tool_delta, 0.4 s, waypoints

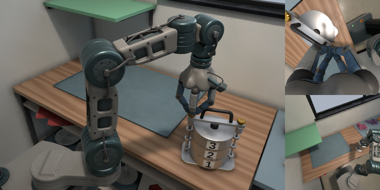R 173 462 628, 0 100 0, -95 0 32, 7, tips 0 -13 157, 8 0 157, 0 13 157, -9 0 155. Base. Camera 667, 1 55 84, 100 -2 0

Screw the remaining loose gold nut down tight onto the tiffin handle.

R498501512500500557493t500504498i493500497m500493497r503500498 B500500500
